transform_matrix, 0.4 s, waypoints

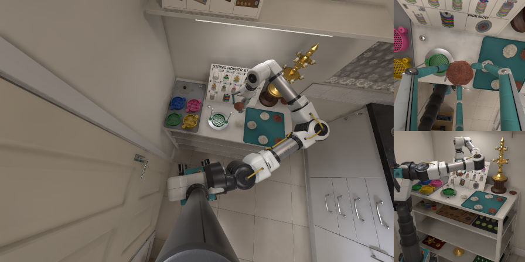R 454 -379 222, 0 0 -100, -68 -73 0, 69, tips 0 -40 199, 36 21 200, -36 21 199. Base. Camera 49 -21 1015, 33 -5 -94, -17 -99 -1
matrix: 0.730 -0.683 0.001 0.454 -0.683 -0.730 -0.001 -0.379 0.001 0.000 -1.000 0.222; gripper: 0.069; thumb: 0.000 -0.040 0.199; index: 0.036 0.021 0.200; middle: -0.036 0.021 0.199
base: 0.000 0.000 0.000

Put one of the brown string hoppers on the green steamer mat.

matrix: 0.618 -0.786 0.000 0.455 -0.786 -0.618 0.004 -0.268 -0.003 -0.002 -1.000 0.217; gripper: 0.054; thumb: 0.000 -0.034 0.199; index: 0.027 0.015 0.199; middle: -0.028 0.016 0.198
